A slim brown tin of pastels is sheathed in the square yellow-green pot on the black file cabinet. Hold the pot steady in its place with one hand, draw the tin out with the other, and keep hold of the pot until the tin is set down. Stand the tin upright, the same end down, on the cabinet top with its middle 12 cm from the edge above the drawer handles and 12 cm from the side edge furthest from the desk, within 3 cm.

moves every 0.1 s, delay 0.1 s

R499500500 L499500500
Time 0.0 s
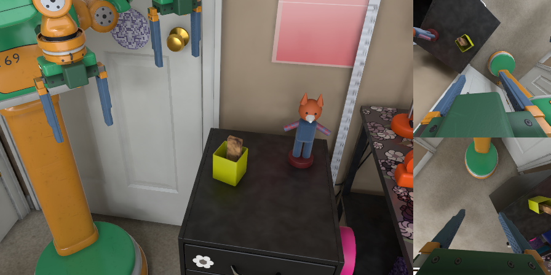C537 R445591379500600499583500556080e396540364 L484579428500600501417500444080e477531477

R505497505506504499500 L500498500499499499500
R514493513515511497500 L503495500498498498500
R522490518521515496500 L507492499497496497500
R526488520524517496500 L511489498496495496500
R526487520524518496500 L513486498496493494500
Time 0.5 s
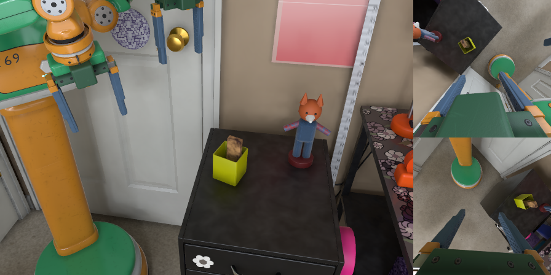C537 R454587386507596528592483535080e400544366 L488576427504600496421501439080e476531478

R526486520524518495500 L515484498495492493500
R527485520525518495500 L516482498494492493500
R528485520525518495500 L516482498494492493500
R529484519525518495500 L516483498494492493500
R529483518525518495500 L517483498494492492500
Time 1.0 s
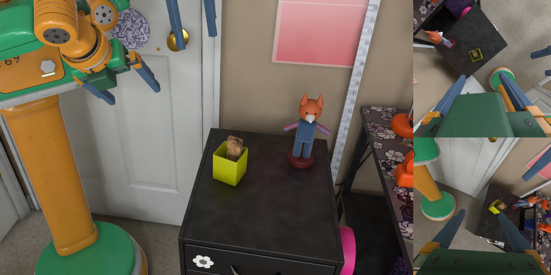C537 R470579397529573562595469492080e403550366 L497567426517598487431502427080e474529478

R528483517525518495500 L517483498494492493500
R528483516525519495500 L517482498494491493500
R528482515525519495500 L516482498494491492500
R528482515525518495500 L516482498494492492500
R527482514526518495500 L515483498495493493500
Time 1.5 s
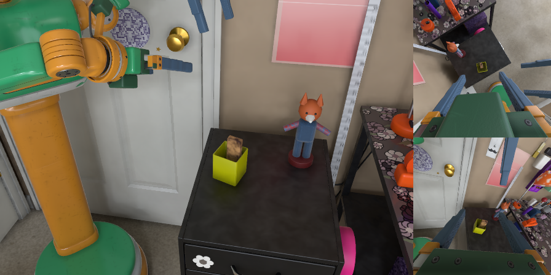C537 R486570405557537573582477448080e402561363 L507557425532593480444502417080e472526478

R527482514526519495500 L514485499495493494500
R526483512524518495500 L511488499496494495500
R524484511523517495500 L507491499497496496500
R516488508517512496500 L504495499498498497500
hold
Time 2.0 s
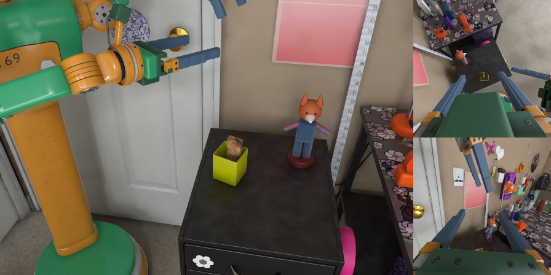C537 R500562411579503561561499421080e403570365 L513551424541588477452500412080e471525477

R499498501
hold
hold
hold
L498500501
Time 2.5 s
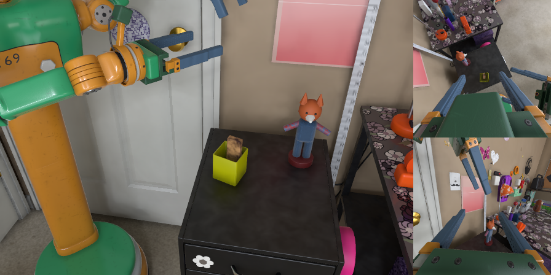C537 R500562411579502561561500421080e403571365 L513551424541588477452500412080e471525477

R497499501 L497499501
R496499501 L497499501
hold
hold
hold
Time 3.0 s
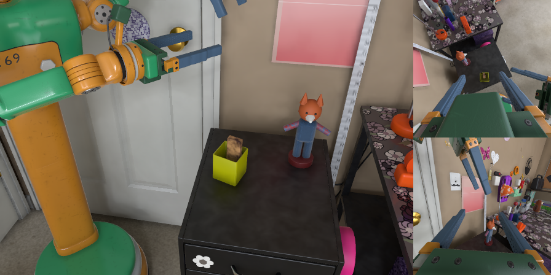C537 R500562412579502561561500421080e402571365 L513551424541588477452500412080e470525478

R498501501 L498501500
R498503501e500502500 L498503500e501503499
R498507500e501505500 L498507501e500507499
R498511500e501511500 L499511501e500512499
R499514500e501515501 L499514500e501515498
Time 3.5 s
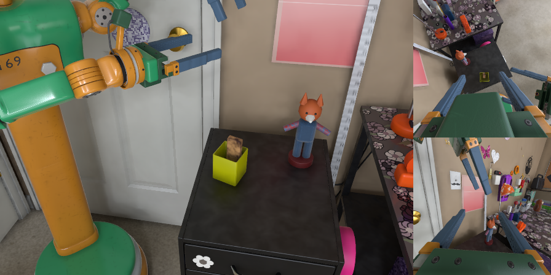C537 R499565412579502561561500421080e402573364 L513554424541588477452500412080e470528478

R499517500e501518501 L498517500e501518498
R498521501e501522501 L498521500e501521499
R498523501e500524501 L498524500e502523501
R498525500e500524501 L499525501e502523502
R498524500e500523501 L499523501e502522501
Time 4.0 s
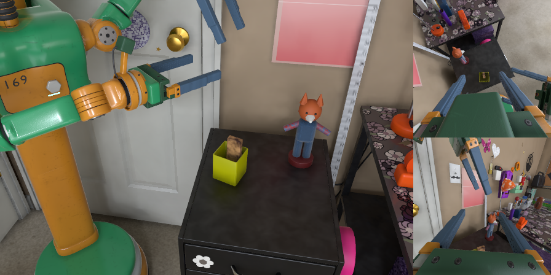C537 R500577412579502561561500421080e402585364 L513567424542588477452500412080e471540478

R498521500e501521501 L498520500e501521499
R499519500e501520501 L498519500e500520498
R499521500e501522501 L498522500e501522499
R498521501e501522501 L498522501e501522500
R498520501e500521500 L498520501e500521499
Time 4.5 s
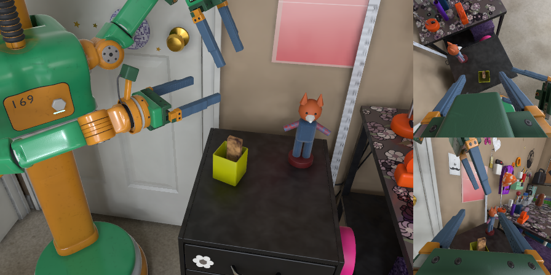C537 R500589412579502561561500421080e402597365 L513579424541588477452500412080e471552478

R498520501e501521501 L498519500e501520498
R498521500e501522501 L499521500e501521499
R499521500e501521501 L499521500e501521499
R499521500e501521501 L498521500e501521499
R498520501e500521501 L498520501e501521499
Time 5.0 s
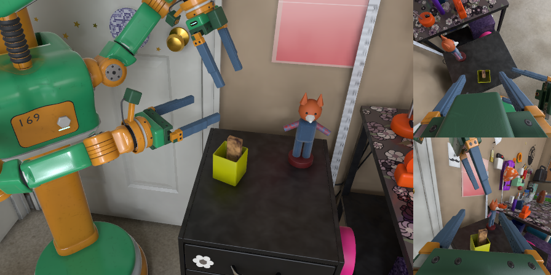C537 R500601412579502561561500421080e402609365 L513590424541588477452500412080e471563478

R498520501e500521500 L499520501e501521500
R499520500e501520501 L499520500e501520499
R499519500e501520501 L499520500e500520499
R498520501e500521500 L498520500e500520499
R498521501e500522500 L498521500e501521499
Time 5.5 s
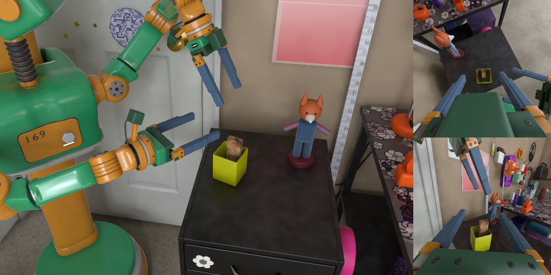C537 R499612412579502561561500421080e402620365 L513602424541588477452500412080e471575478

R499520500e501521501 L499519501e501521499
R499519500e501520501 L499519501e501520499
R498520500e500521500 L498520500e501520499
R498520500e500521500 L498520500e501520499
R499519500e501520501 L499519500e501520499
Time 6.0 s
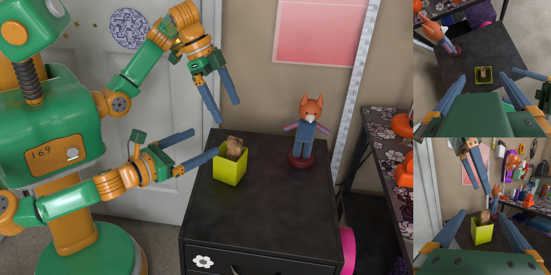C537 R499624412579502561561500421080e402632365 L512613424541588477452500412080e471586478

R499520501e501520501 L499520500e501520499
R499520501e500520500 L499520501e501520500
R498519500e500520500 L499519501e501520500
R498518500e500519500 L499518500e500519499
R499519500e501520501 L498519500e500520499
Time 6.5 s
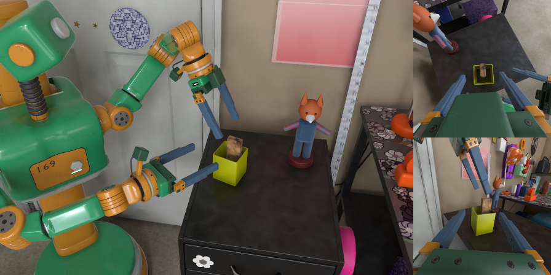C537 R499635412579502561561500421080e402642364 L513624424541588477452500412080e471597478

R499519500e501521501 L498520500e500521499
R499517501e501519500 L499518500e500520498
R499514501e501515500 L499513500e499517497
R499510500e500511500 L499509501e500511498
R498506500e500507500 L499506501e501507499
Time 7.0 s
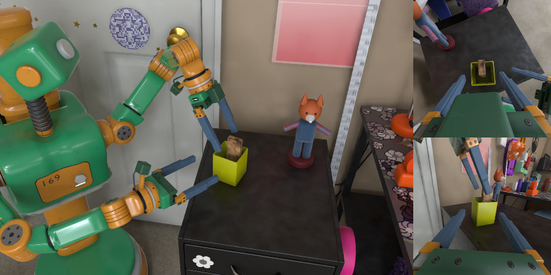C537 R500643412579502561561500421080e402651364 L513633424541588477452500412080e470606477

L499503500
hold
hold
hold
L502511497500501500500
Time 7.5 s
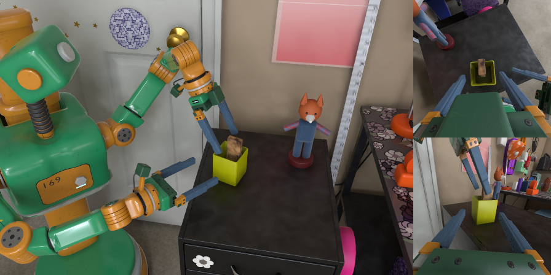C537 R499644412579502561561500421080e402652364 L513633424541588477452500412080e470607477

L506522495500502500500
L508526495
L508525495
L506521495
L505516497
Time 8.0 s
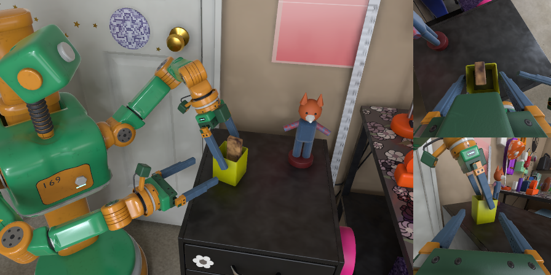C537 R499644412579502561561500421080e402652364 L517646421541588477450500413080e475613479

L502509498
hold
hold
L499499501500500500460
L499499501500500500460
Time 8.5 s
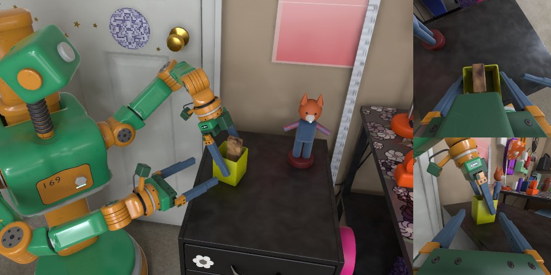C537 R499644412579502561561500421080e402652364 L518648421541588477450500413068e476614479

L499500500500500500460
L499500500500500500490
L499500500500500500490
L499500500500500500490
hold
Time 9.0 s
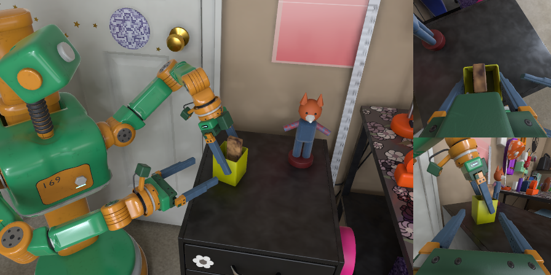C537 R499644412579502561561500421080e402652364 L518649421541588477450500413067e476614479

hold
hold
hold
hold
hold
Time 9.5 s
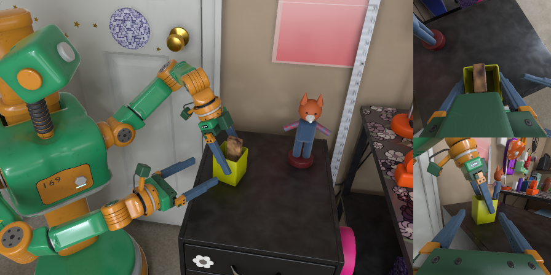C537 R499644412579502561561500421080e402652364 L518649421541588477450500413067e476614479

hold
L500500500
hold
hold
L499500500
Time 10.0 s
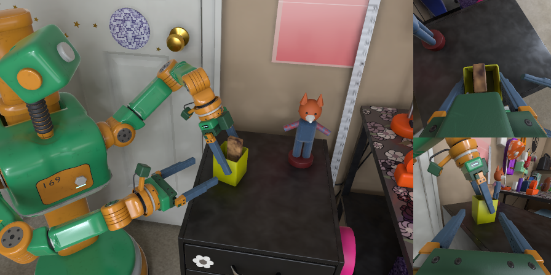C537 R499644412579502561561500421080e402652364 L518648421541588477450500413067e476614479

hold
L499499500500501500500
L499498500500502500500
L498497499500506500500
L496497499500510500500
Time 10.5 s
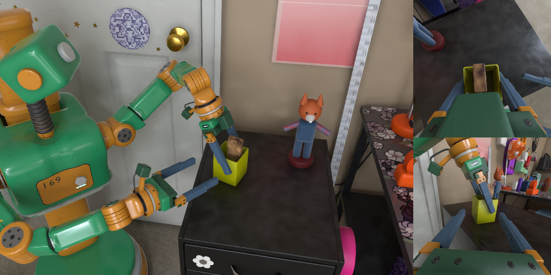C537 R499644412579502561561500421080e402652364 L518648420539588475446500416067e476614479

L495498499500512500500
L496499499500514500500
L496500498500515499500
L496500498500514499500
L495502499500512500500
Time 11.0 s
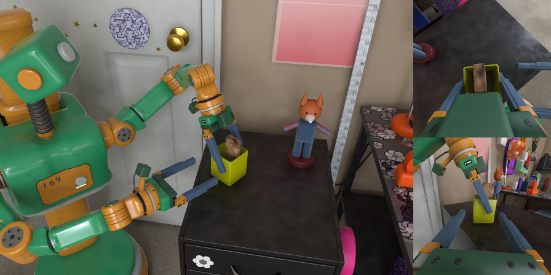C537 R499644412579502561561500421080e402652364 L516648419532588465426500433067e478619481

L496503500500510500500
L497503500501506500500
L498502500501503500500
L499502500
hold
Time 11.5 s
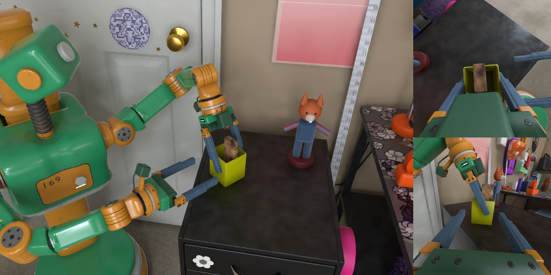C537 R499644412579502561561500421080e402652364 L515648419528588462419500441067e479621481

hold
R507501506501501500500
R516501511501502500500
R518500512
R517500512
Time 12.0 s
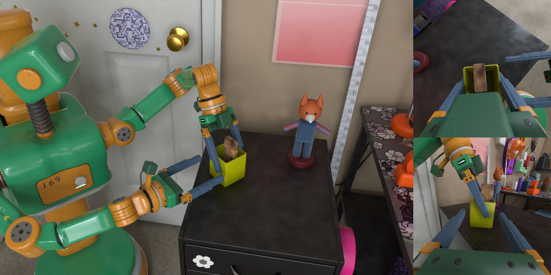C537 R505644415580501560560500420080e407652370 L515648419528588462419500441067e479621481

R515501511500501500500
R511500509
R505500505
R501500501
hold
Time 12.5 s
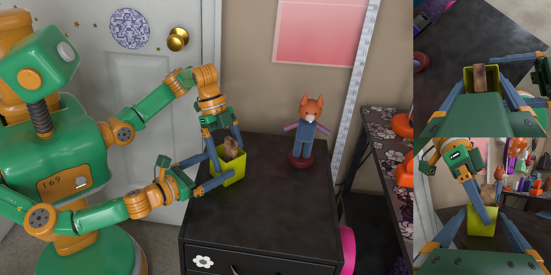C537 R510644419581502559559501419080e411651377 L515648419528588462419500441067e479621481

R499500500500500500460
R499500500500500500460
R499499500500500500460
R500499500500501500490
R500499500500501499490
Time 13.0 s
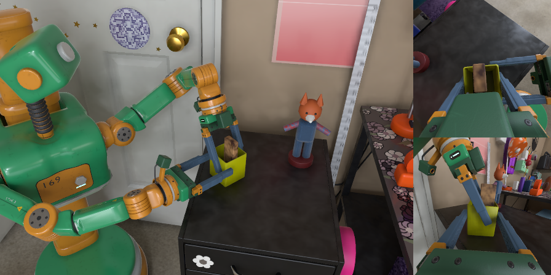C537 R510644419581502559559501419067e411651377 L515648419528588462419500441067e479621481

R499499500500500499490
hold
hold
hold
hold
